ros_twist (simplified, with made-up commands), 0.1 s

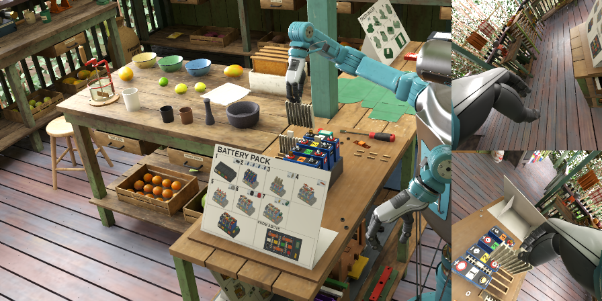R 482 -321 1211, -8 -10 -99, 64 76 -13, 5, tips 14 37 124, 20 56 126, 5 57 125. L 449 431 1196, 0 0 -100, -100 -1 0, 43, tips 15 -18 125, 21 -76 126, 5 -76 126. Base. Camera 826 1328 2036, -4 -86 -51, -99 12 -12

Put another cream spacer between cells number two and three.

right_twist: {linear: {x: -0.045, y: 0.148, z: -0.117}, angular: {x: -0.17, y: 0.07, z: 0.00}}
right_gripper: {position: 0.000}
right_thumb: {thumb_x: 0.000, thumb_y: 0.000, thumb_z: 0.000}
right_index: {index_x: 0.000, index_y: 0.000, index_z: 0.000}
right_middle: {middle_x: 0.000, middle_y: 0.000, middle_z: 0.000}
left_twist: {linear: {x: 0.000, y: 0.000, z: 0.000}, angular: {x: 0.00, y: 0.00, z: 0.00}}
left_gripper: {position: 0.043}
left_thumb: {thumb_x: 0.000, thumb_y: 0.000, thumb_z: 0.000}
left_index: {index_x: 0.000, index_y: 0.000, index_z: 0.000}
left_middle: {middle_x: 0.000, middle_y: 0.000, middle_z: 0.000}
cmd_vel: {linear: {x: 0.000, y: 0.000}, angular: {z: 0.00}}
